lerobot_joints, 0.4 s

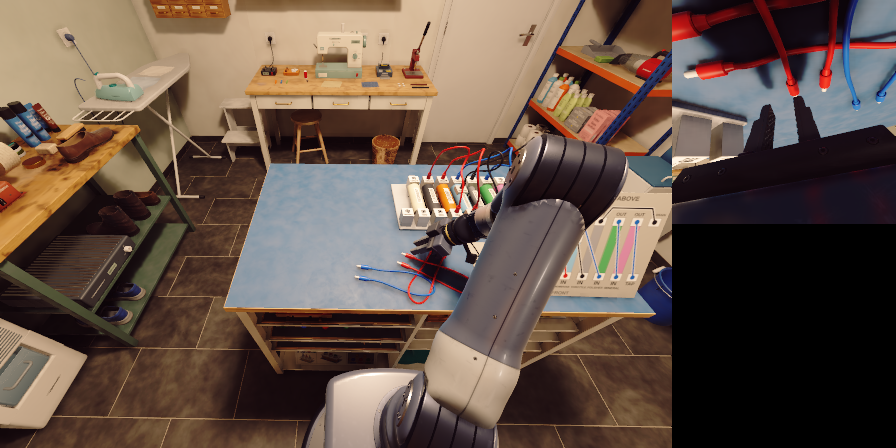R joints 27 47 91 47 53 -124, 519 -91 44, 27 52 -81, -90 44 -1, 25. Torso joints 517. Base. Camera 20 154 692, 68 1 -74, 2 -100 0
{"j1.pos": 27.4, "j2.pos": 46.7, "j3.pos": 90.8, "j4.pos": 46.7, "j5.pos": 53.4, "j6.pos": -123.9, "grip.pos": 23, "t1.pos": 517.0, "forward.pos": 0.0, "left.pos": 0.0, "turn_left.pos": 0.0}

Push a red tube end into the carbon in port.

{"j1.pos": 25.4, "j2.pos": 44.0, "j3.pos": 93.8, "j4.pos": 43.9, "j5.pos": 49.8, "j6.pos": -120.1, "grip.pos": 23, "t1.pos": 516.9, "forward.pos": 0.0, "left.pos": -0.2, "turn_left.pos": 0.0}
